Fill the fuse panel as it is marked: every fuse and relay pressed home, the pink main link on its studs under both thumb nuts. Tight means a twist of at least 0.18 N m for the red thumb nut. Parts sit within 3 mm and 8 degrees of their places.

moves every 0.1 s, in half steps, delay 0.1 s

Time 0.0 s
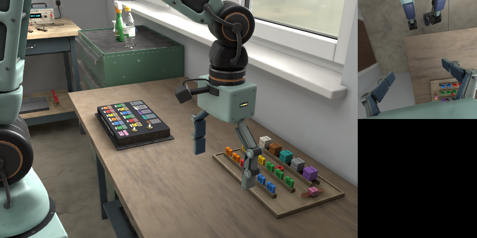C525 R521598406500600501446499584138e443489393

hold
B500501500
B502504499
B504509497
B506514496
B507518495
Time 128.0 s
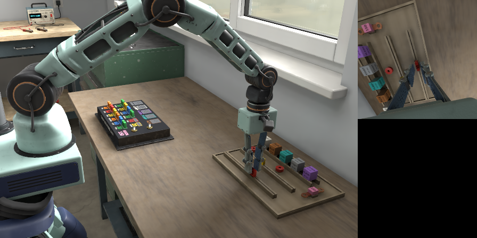C525 R556649491500600500409500459021e491527463

R500504500
hold
R500500500500500500479
hold
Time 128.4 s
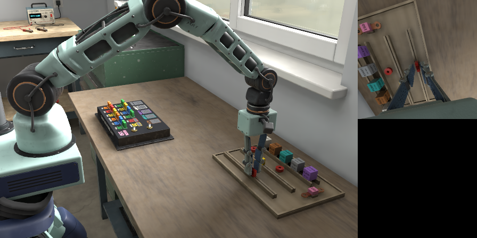C525 R556650491500600500409500459020e491527463

hold
hold
hold
hold
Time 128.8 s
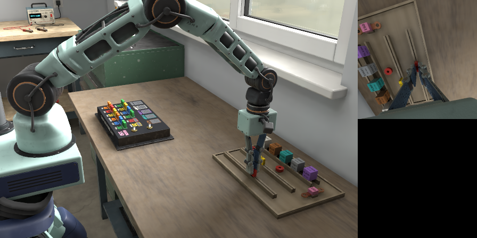C525 R556650491501600500409500459008e491527463

hold
hold
R500490500
R500478500
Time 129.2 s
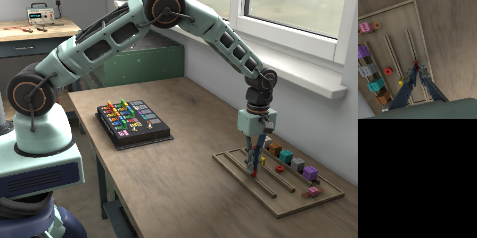C525 R556649491501600500409500459007e491527463

R500460500
R496444505
R475430522
R451432544
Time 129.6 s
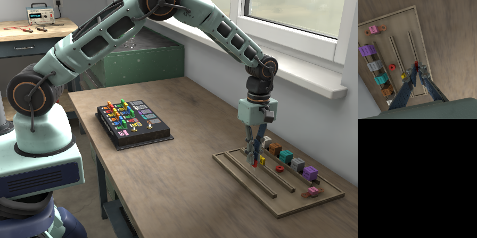C525 R554638493501600500409501459007e486520463

R430452561
R421476568
R418492574
R418498576
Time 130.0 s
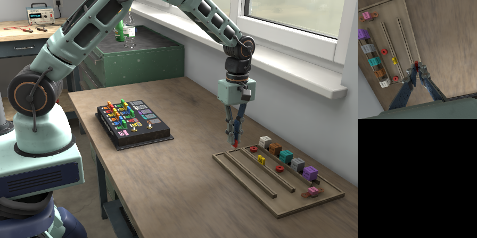C525 R538631507501600500409501458007e476511469

R416502575
R416500573
R416500573
R416500575
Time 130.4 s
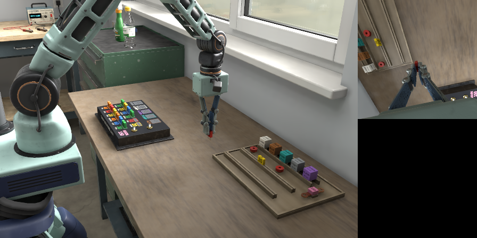C525 R522631522501600500409500458007e471507475

R418500576
R418500576
R418500576
R416500573503500499500
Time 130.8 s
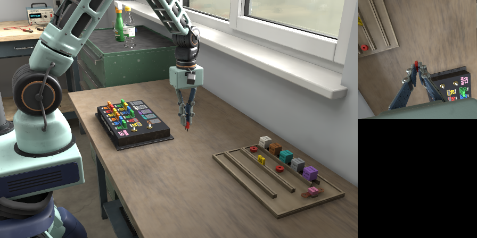C525 R504631538500600499409500458007e464505483

R416500573
R416500573500500500500
R418500576
R418500576
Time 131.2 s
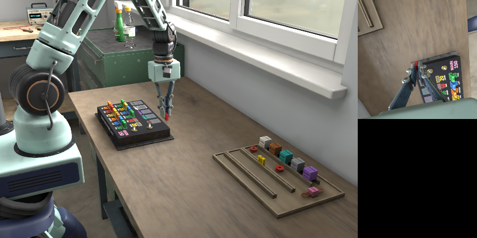C525 R485631554501600499409501459007e458504491

R416500575502500501500
R416500575
R422504571
R429512565
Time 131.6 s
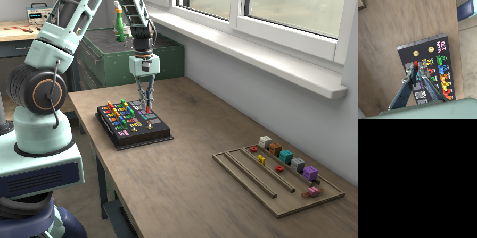C525 R467631570501600500409501459007e452506501

R446522549
R465530531
R483530514
R494524504
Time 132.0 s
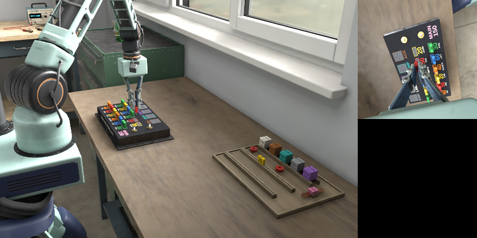C525 R457636579501600499409500459007e449511510

R500514500501500498500
R502508501
R500504500
hold
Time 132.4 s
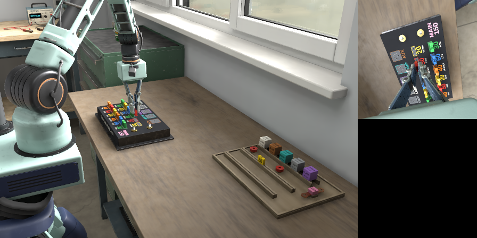C525 R457639579501600500409501459007e449512512

hold
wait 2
R501504498498500504500
R503506499498500506500
R502508501
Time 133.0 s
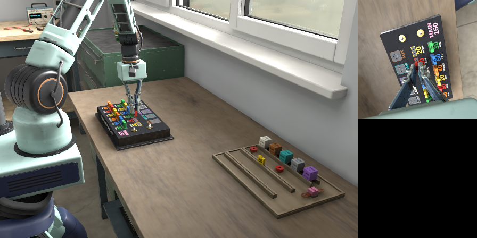C525 R457639579500600499409500459007e449513512

R500506500
R500506500
R500508500
R500512500
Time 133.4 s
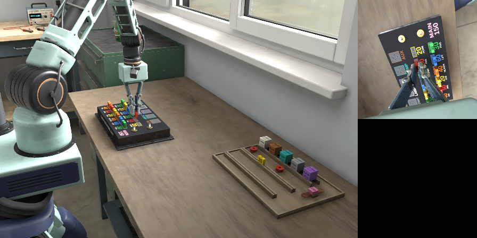C525 R457641579499600499409499459007e451514513

R500512500
hold
hold
R500518500
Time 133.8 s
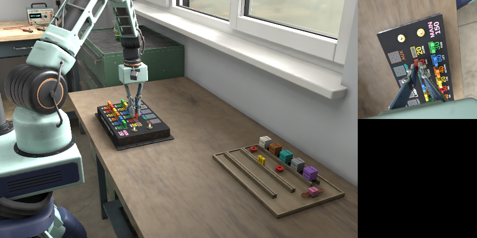C525 R457642579499600499409499459007e451515514

R500530500
R500530500
R500532500
R500524500
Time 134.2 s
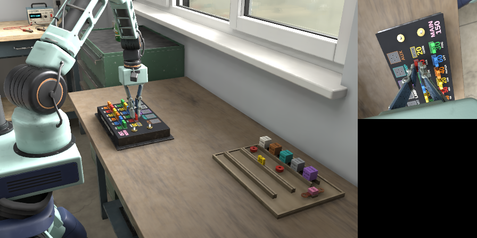C525 R457644579499600499409499459007e451516515

R500518500
R501508498
R501500498
R501496498
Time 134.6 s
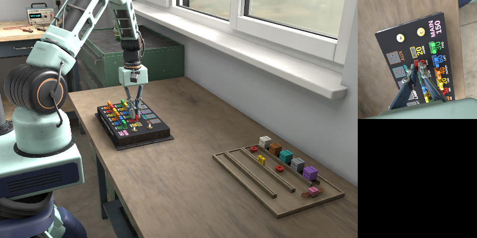C525 R457644579499600499409499459007e451516515

hold
hold
R500498500500500500513
hold
R500496500
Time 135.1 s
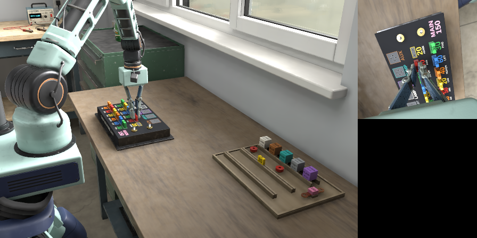C525 R457644579499600499409499459010e451516515

R500490500
R500476500
R504464495
R528468481
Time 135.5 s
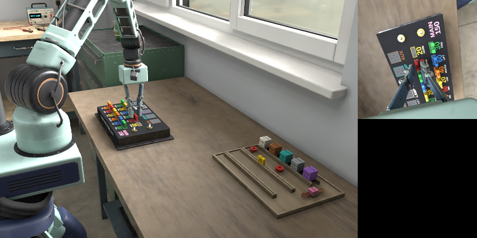C525 R457641579499600499409499459021e450513512

R554480465
R575492452
R588496442
R591500439
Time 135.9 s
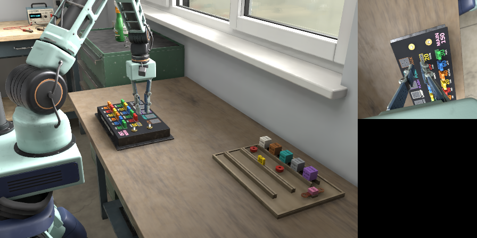C525 R467637573499600499409499459021e454511506

R593500440
R593500440
R593500440
R591500439
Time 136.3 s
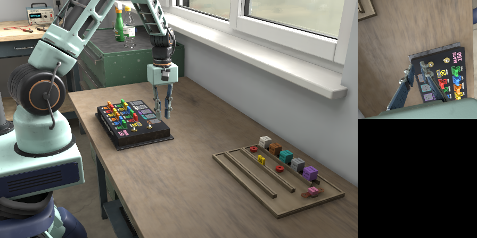C525 R488637559499600500409499459021e462510498

R593500440
R593500440
R593500440
R591502439
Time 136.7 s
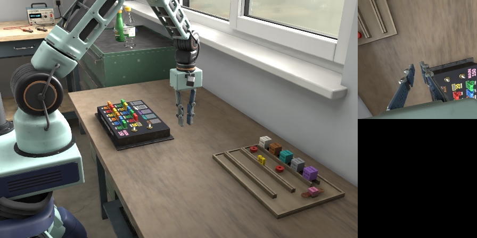C525 R508636546499600500409499459021e470512490

R593500440
R594500438
R594500438
R591502439
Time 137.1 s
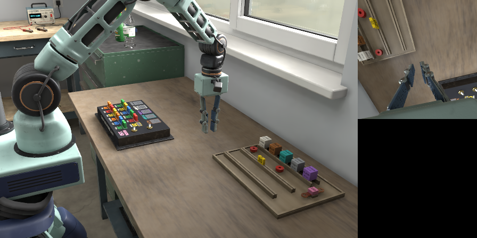C525 R531636531499600500409499459021e480517481

R592500442
R595500441
R592502442
R585506445
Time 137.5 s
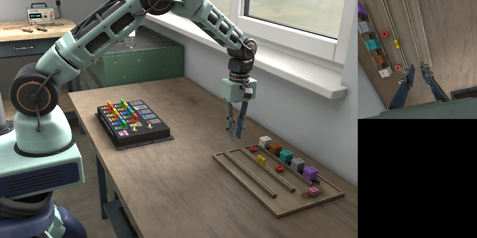C525 R549636520499600500409499459021e486524476

R578512451
R556522465
R534530477
R515524491499498497500
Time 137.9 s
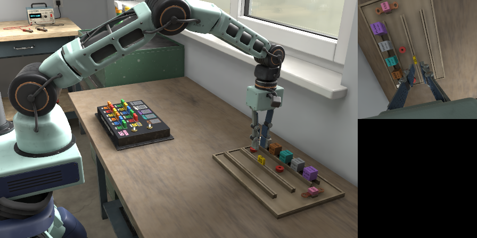C525 R565639509499600500409499459021e494534472

R505514498
R499506502
hold
hold
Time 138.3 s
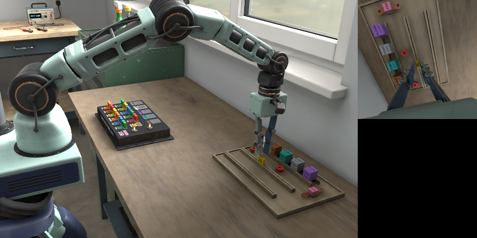C525 R567643508500600500409500458021e495537472

R500500500
R500502500
R498512499
R497522501
R497528501
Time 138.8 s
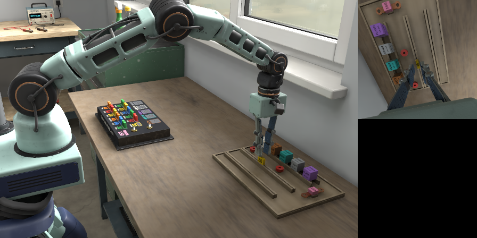C525 R567645508500600500409500458021e496538473

R500526500500502500500
R500518500
R500510500
hold
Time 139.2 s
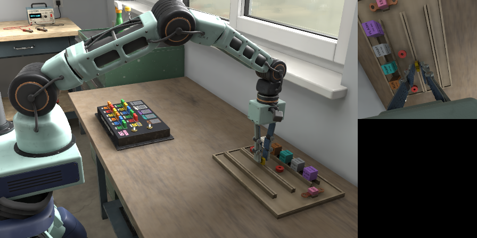C525 R567649508500600500409500459021e497540473

hold
R500500500500500500479
hold
hold
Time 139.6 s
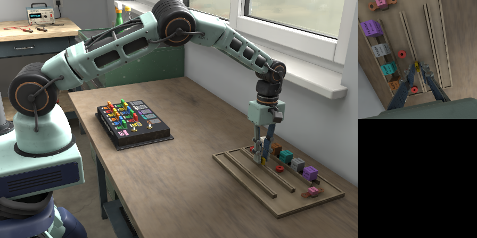C525 R566650508500600500409500459016e497540473

hold
hold
hold
hold
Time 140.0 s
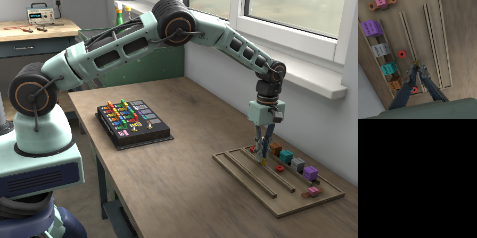C525 R566650508500600500409500459008e497540473

hold
R500490500
R500480500
R500462500
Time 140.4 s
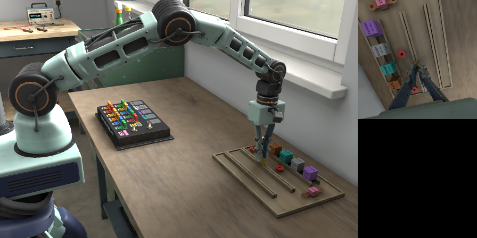C525 R566649508500600500409500459007e496539473

R495448502
R477434514
R453432528
R431448540
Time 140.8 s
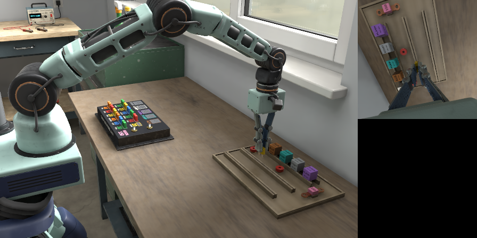C525 R565638509500600500409500459007e493532472

R417472547
R413490552
R412496554
R411500551
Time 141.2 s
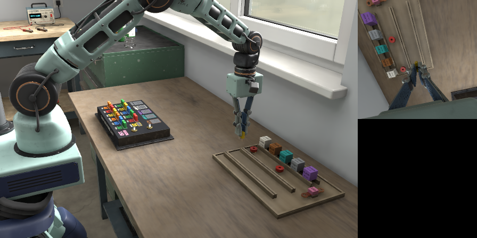C525 R548631519501600499409500459007e483520475

R411500551
R413500552
R412500554
R410500553
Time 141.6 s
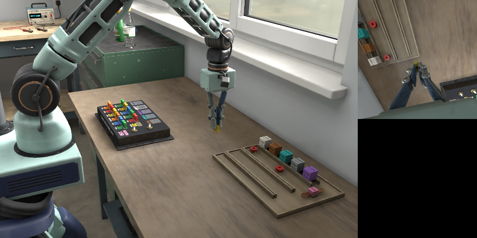C525 R526631532500600499409500459007e473511482

R411500551
R411500551
R412500554501500503500
R412498554
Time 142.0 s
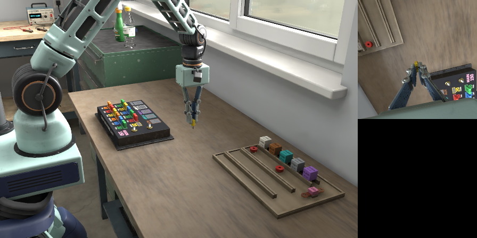C525 R506631543500600499409500459007e465507487

R413500552
R411500551
R412500554
R413500552
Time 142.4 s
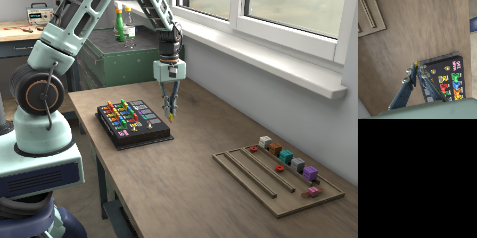C525 R489631553499600499409499459007e460506492

R413502552
R416506549
R424512546
R445522533
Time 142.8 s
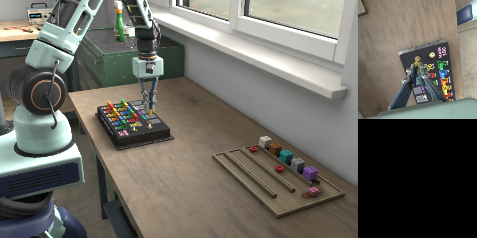C525 R468632566499600499409499459007e452506501

R465530520
R485530509
R495524502
R500514500
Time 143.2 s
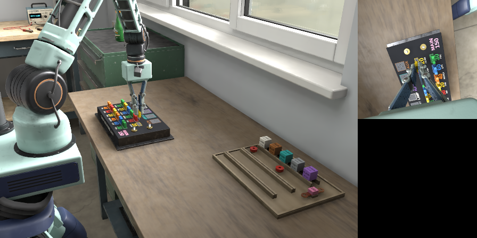C525 R461637569499600499409498459007e452509505

R500508500
hold
hold
hold
